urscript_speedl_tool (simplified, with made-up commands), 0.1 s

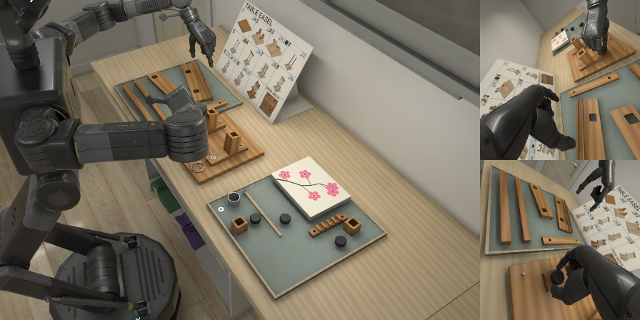R -165 960 1129, 1 100 0, 20 0 98, 21, tips 13 22 124, 18 70 125, 7 45 70, -10 41 62, -22 41 56. L -142 874 1420, 0 100 0, -72 0 69, 56, tips 15 2 124, 15 -95 125, 6 -44 74, -10 -40 66, -22 -39 60. Base. Camera 1887, 0 70 71, 100 0 0

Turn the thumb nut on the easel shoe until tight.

right: speedl(in_tool([0.000, 0.000, 0.000, 0.00, 0.00, 0.00]), a=5)
right: rq_move(227)
right: set_thumb([-0.030, 0.034, -0.002])
right: set_index([0.031, -0.030, -0.002])
right: set_middle([0.000, 0.000, 0.000])
right: set_ring([0.000, 0.000, 0.000])
right: set_little([0.000, 0.000, 0.000])
left: speedl(in_tool([0.000, 0.000, 0.000, 0.00, 0.00, 0.00]), a=5)
left: rq_move(106)
left: set_thumb([0.000, 0.000, 0.000])
left: set_index([0.000, 0.000, 0.000])
left: set_middle([0.000, 0.000, 0.000])
left: set_ring([0.000, 0.000, 0.000])
left: set_little([0.000, 0.000, 0.000])
set_base([0.000, 0.000, 0.00])
